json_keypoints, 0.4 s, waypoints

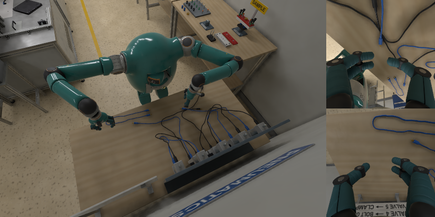R 346 -421 176, 1 0 -100, 0 100 0, 50, tips 0 -34 146, 12 33 147, -12 33 147. L 348 108 114, -8 -12 -99, 82 -58 0, 26, tips 0 22 129, 12 -21 130, -12 -21 130. Base. Camera 750 -252 974, -42 20 -88, 40 92 2
{"right": {"points": [344.8, -420.2, 295.7, 345.6, -455.6, 175.9, 345.6, -385.8, 175.6], "thumb": [0.0, -33.8, 145.6], "index": [11.5, 33.0, 146.6], "middle": [-11.5, 33.1, 146.6]}, "left": {"points": [357.9, 121.8, 232.6, 367.3, 94.5, 113.8, 329.6, 121.0, 113.7], "thumb": [0.0, 21.9, 129.4], "index": [11.5, -21.1, 130.5], "middle": [-11.5, -21.4, 130.3]}, "base": [0.0, 0.0, 0.000]}

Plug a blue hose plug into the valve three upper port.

{"right": {"points": [344.1, -420.2, 296.0, 344.9, -455.8, 176.1, 345.0, -385.5, 175.9], "thumb": [0.0, -34.1, 145.6], "index": [11.5, 33.4, 146.7], "middle": [-11.5, 33.4, 146.7]}, "left": {"points": [356.7, 120.8, 179.6, 366.3, 93.4, 60.9, 328.4, 120.0, 60.7], "thumb": [0.0, 21.8, 129.5], "index": [11.5, -21.6, 129.9]}, "base": [-0.1, 0.0, 0.000]}
